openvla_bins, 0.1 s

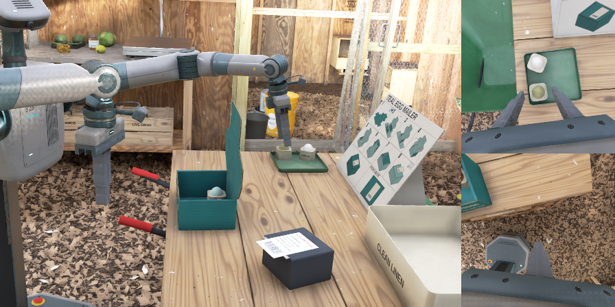R -273 96 1180, -5 94 33, -27 31 -91, 0. L 188 -50 1917, 16 92 36, 15 33 -93, 72. Base. Camera 1510, 5 -94 -33

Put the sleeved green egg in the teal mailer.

128 128 128 128 128 128 0 128 136 131 128 128 128 142 128 128 128
